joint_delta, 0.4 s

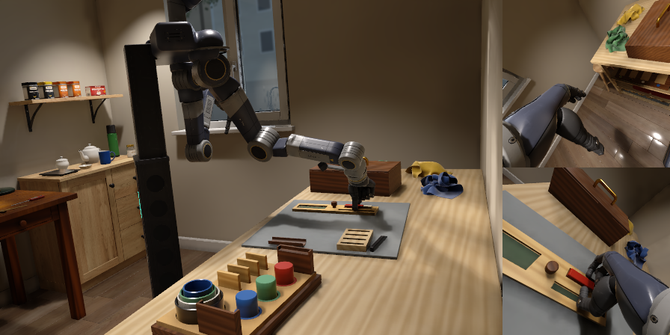R joints -2 35 60 59 10 -84 -98, 515 -312 15, 3 5 -100, 70 71 6, 11, tips 18 28 107, 18 64 108, 6 45 63, -10 42 56, -22 42 51. L joints 39 7 7 141 19 -114 -18, 306 334 264, 0 0 -100, -97 -25 0, 96, tips 15 12 123, 21 -106 124, 4 -106 125, -13 -107 122, -28 -104 102. Torso joints 686. Base. Camera -220 -1501 432, 29 94 -18, 95 -31 -9

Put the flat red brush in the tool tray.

R495500499514501490507504t499498500i499504500m500499509r500498506l501498506 B500500500
